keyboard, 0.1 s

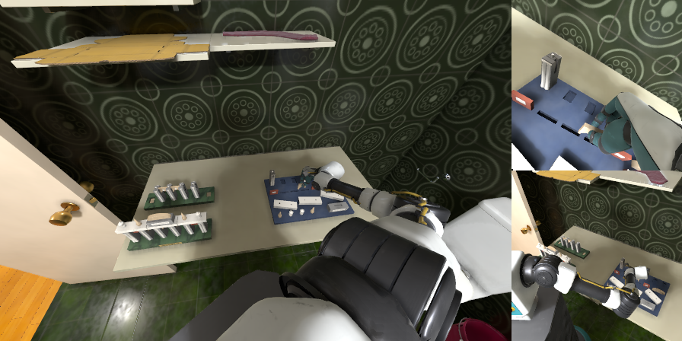R 244 694 573, -17 98 -2, -16 0 99, 0, tips 15 38 124, 17 56 125, 7 44 69, -9 40 61, -21 39 55. Base. Head -38 46. Camera 764, 0 72 69, 100 0 0

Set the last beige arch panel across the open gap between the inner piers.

> a22 r7 s1
